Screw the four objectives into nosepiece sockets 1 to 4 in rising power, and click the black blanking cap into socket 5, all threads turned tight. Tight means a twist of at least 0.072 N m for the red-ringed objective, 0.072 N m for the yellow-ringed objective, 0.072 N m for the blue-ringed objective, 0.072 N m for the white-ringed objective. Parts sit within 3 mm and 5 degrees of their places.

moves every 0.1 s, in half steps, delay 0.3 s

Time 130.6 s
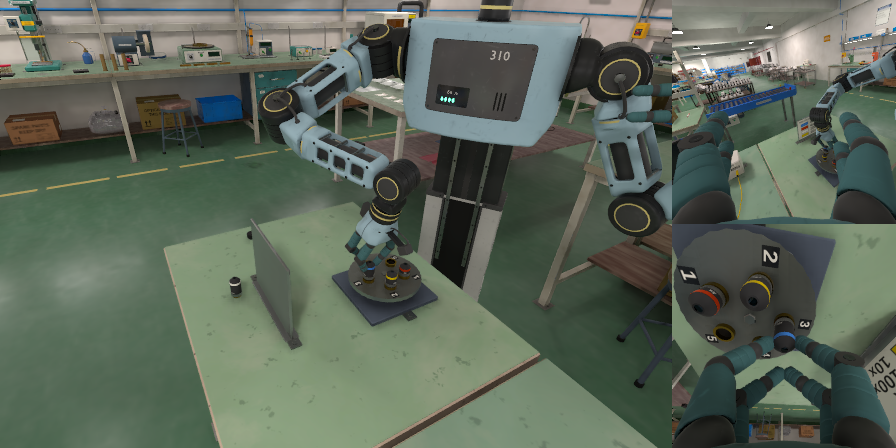C532 R523626424484595526414500449018t519483630i519518631m481506627r481494627e477559461 L618532380400507497498516599112t519566631i519434631m481434631r481566631e660591423

R517500498500642500500
R514498495500642500500
R512498491498642499500
R510498490498642499500
R507498488498642499500
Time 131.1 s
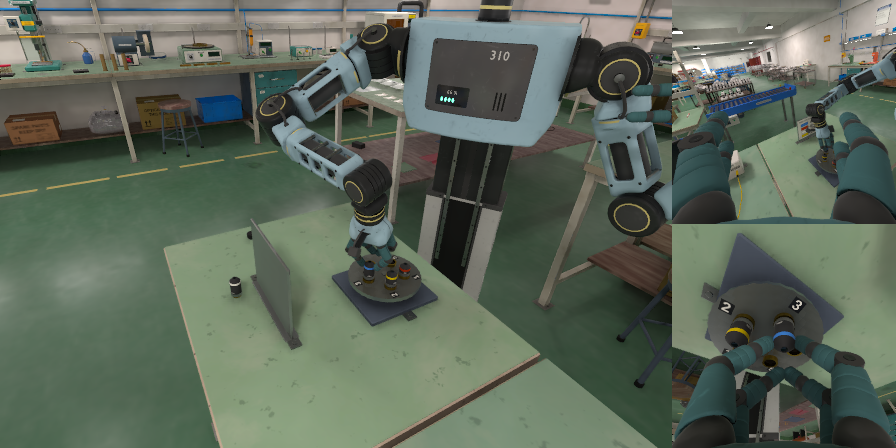C532 R527626425513595528410499543018t519483630i519518631m481506627r481494627e474564471 L617532380400507497498516599112t519566631i519434631m481434631r481566631e660591423

R504498488500644500500
R500498487500644500500
R497498488498642499500
R495498491497642500500
R492498491497642500500
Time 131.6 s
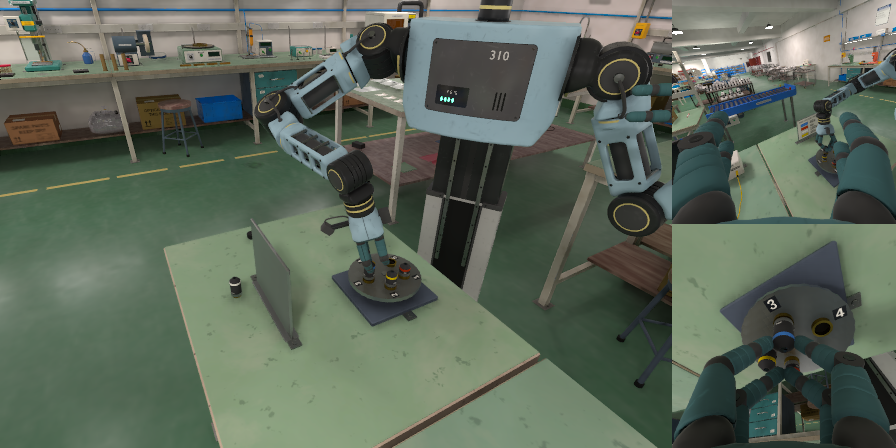C532 R529626421531595498508499600018t519483631i519517631m481506627r481494627e471566486 L617532380400507497498516599112t519566631i519434631m481434631r481566631e660591423

R489498494499642502500
R488498496497636500500
R491498498497596500500
hold
hold
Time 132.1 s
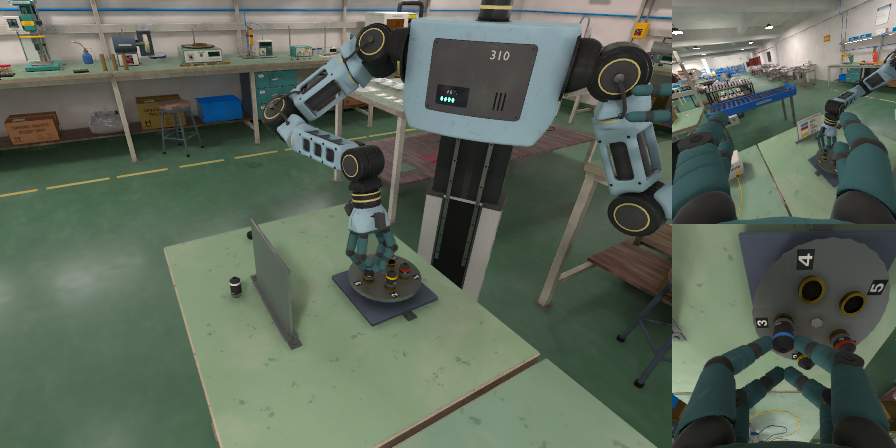C532 R527626418512595472592499538018t518483631i519517631m481506627r481494627e474571494 L617532380400507497498516599112t519566631i519434631m481434631r481566631e660591423

hold
hold
Rt500509497i500486495m500496498r500504498
R502496501500492500500t500503499i500495498m500499499r500501499
R504496501500470500500t500499500i500501500m500501500r500499500
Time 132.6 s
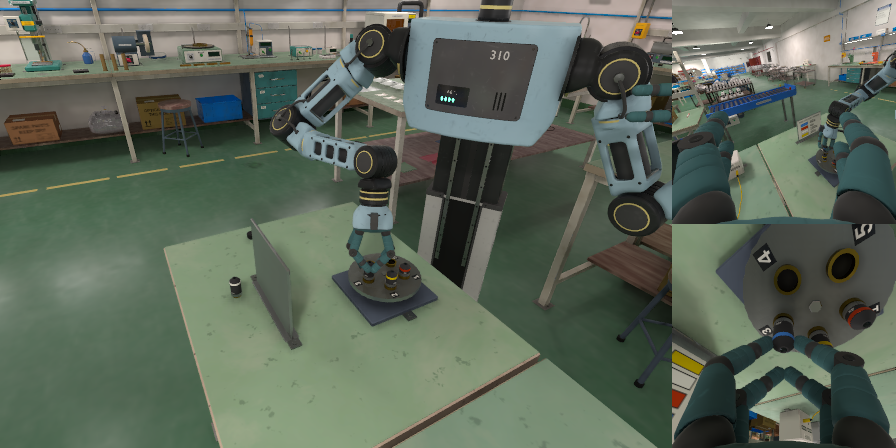C532 R525626417499595469600500497018t518483631i519517631m481506627r481494627e478576494 L617532380400507497498516599112t519566631i519434631m481434631r481566631e660591423

R509494502500442500500t500497500i500503500m500503500r500497500
R512494504500410500500t500496500i500504500m500504500r500496500
R512494507500384500500
R513494510500370500500
R510494513500364500500t500501500m500506502r500494502
R509496515501362498500t500501500m500508503r500492503
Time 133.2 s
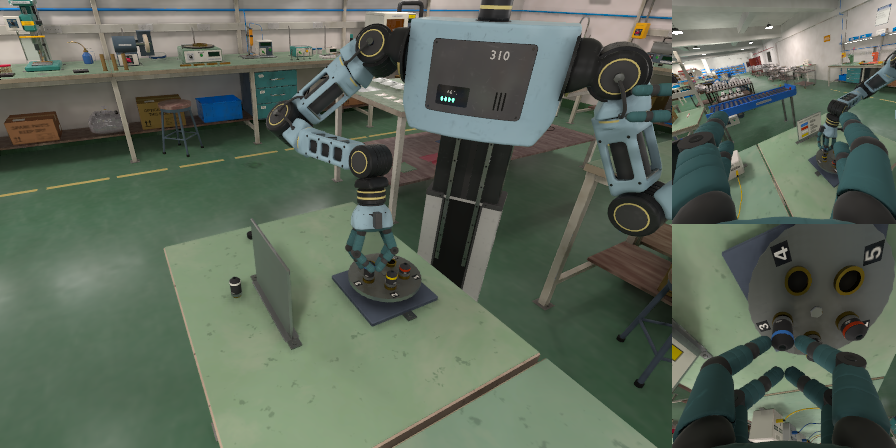C532 R527626417508595471596500527024t519479631i519519631m481509627r481491627e475573494 L617532380400507497498516599112t519566631i519434631m481434631r481566631e660591423

R506498515501362498500m500509503r500491503
R502498517500362497500m500507502r500493502
R499498517498362499500t500499500m500505501r500495501
R497498518498362499500
R493498515500362500500
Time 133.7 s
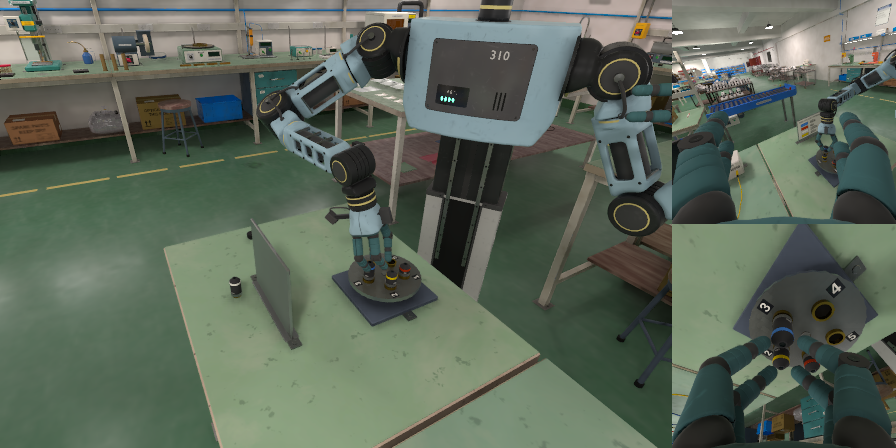C532 R529625420529595493527499596027t519479631i519522631m481517630r481483630e471566488 L617532380400507497498516599112t519566631i519434631m481434631r481566631e660591423

R492498514500362500500
R489498511500362500500
R487500510500362500500
R485500506500362500500
R483500502499362502500
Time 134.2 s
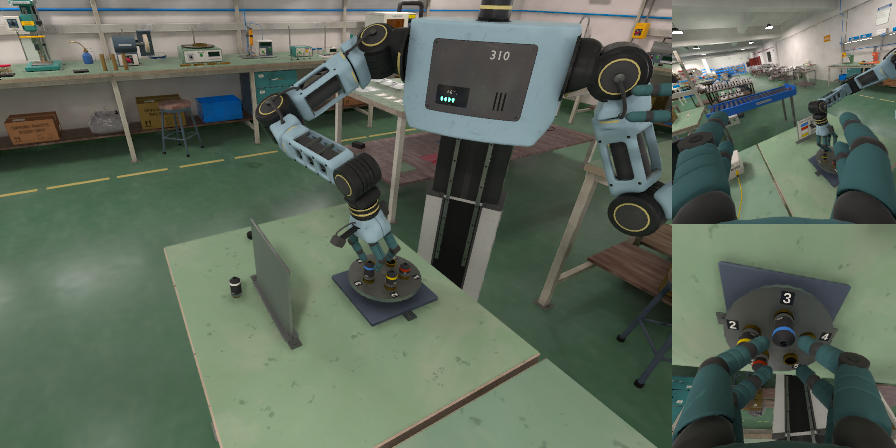C532 R528625424522595522429500571028t519478631i519522631m481521631r481479631e473565475 L617532380400507497498516599112t519566631i519434631m481434631r481566631e660591423

R483498499500362500500
R485498496500364500500
R486498495500364500500
R489500491500364500500
R493500490500362500500
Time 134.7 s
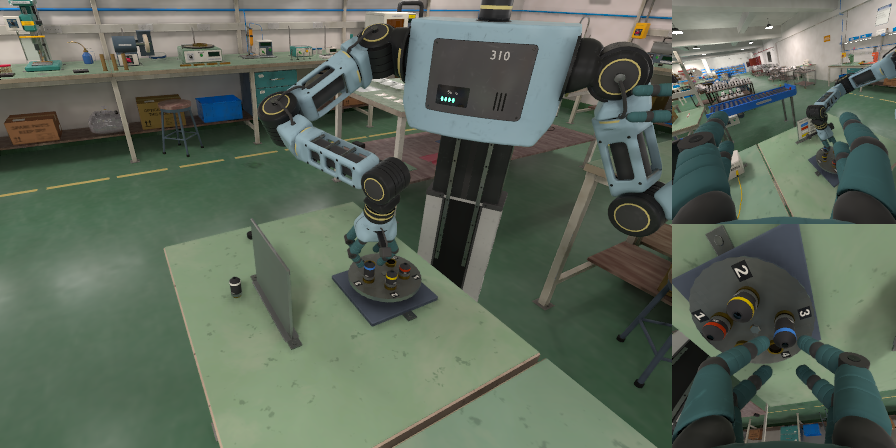C532 R524625425491595530404500472028t519478631i519522631m481521631r481479631e476561463 L618532380400507497498516599112t519566631i519434631m481434631r481566631e660591423

R496502489500362500500
R497504488500362500500
R500504487500364500500
R504504488500372500500
R503502492500410500500
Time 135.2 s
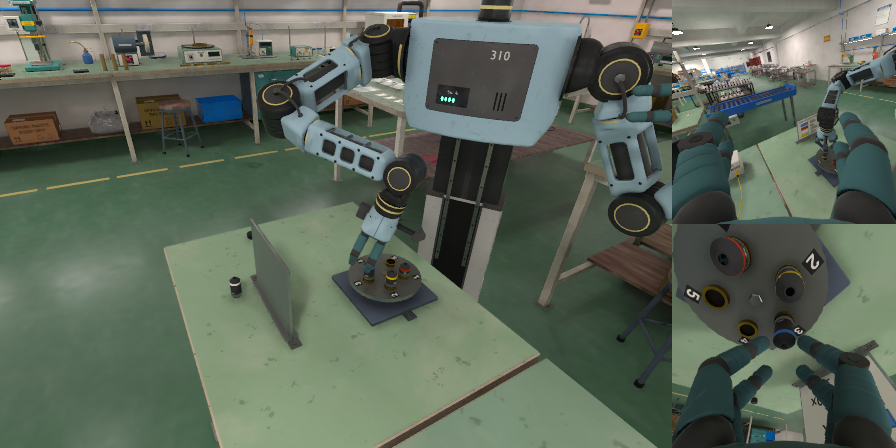C532 R522625422470595507477499403028t519478631i519522631m481522631r481479631e476554459 L618532380400507497498516599112t519566631i519434631m481434631r481566631e660591423

R501502498500454500500
hold
hold
hold
R500498503500508500500t500504500i500495499m500496500r500504500
